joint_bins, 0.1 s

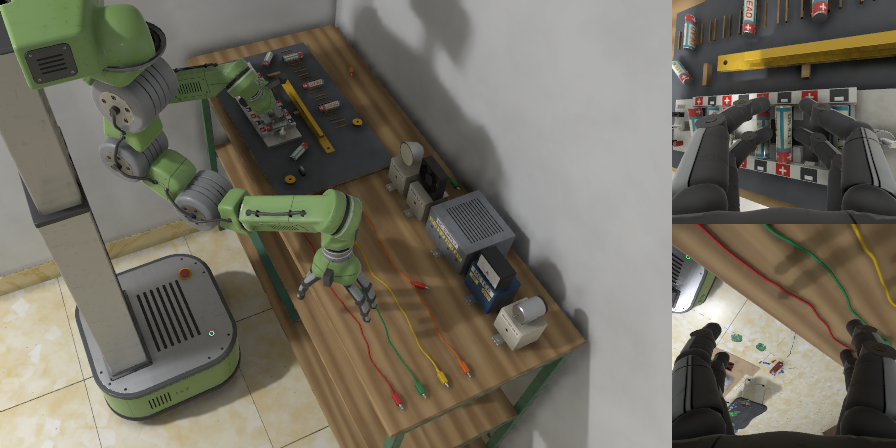R joints 52 -14 65 67 116 148 117, 331 -540 91, 0 -11 -99, 63 -77 9, 126, tips 18 -74 147, 18 74 147, -18 74 147, -18 -74 147. L joints -33 -31 58 82 111 111 -103, 473 102 48, 49 32 -81, 2 -93 -36, 30, tips 18 23 146, 18 -23 147, -18 -21 146, -18 19 145. Torso joints 734. Base. Camera -49 -1109 1206, 33 52 -78, 88 -47 6

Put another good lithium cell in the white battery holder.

128 128 128 128 128 128 128 255 128 128 128 128 128 128 128 128 128 128 128 128 128 128 129 128 127 129 127 60 128 128 128 128 128 128 128 128 128 128 129 128 128 128 128 128
